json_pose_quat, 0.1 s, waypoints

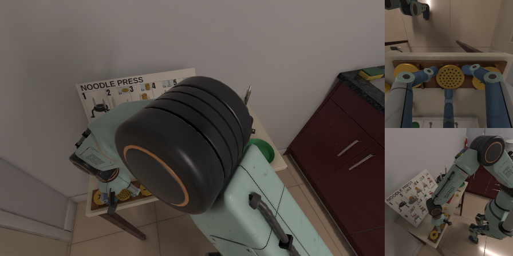R 265 448 23, 0 0 -100, 27 96 0, 52, tips 0 -32 146, 32 18 146, -29 16 146. Base. Camera 49 210 653, 62 0 -78, 0 -100 0
{"arm": {"position": [0.265, 0.448, 0.023], "rotation": [0.001, 0.138, 0.990, -0.001], "gripper": 0.052, "thumb": [0.000, -0.032, 0.146], "index": [0.032, 0.018, 0.146], "middle": [-0.029, 0.016, 0.146]}, "base": [0.000, 0.000, 0.000]}

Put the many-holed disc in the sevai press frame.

{"arm": {"position": [0.265, 0.448, 0.026], "rotation": [-0.001, 0.141, 0.990, -0.004], "gripper": 0.037, "thumb": [0.000, -0.020, 0.143], "index": [0.016, 0.009, 0.141], "middle": [-0.015, 0.008, 0.141]}}
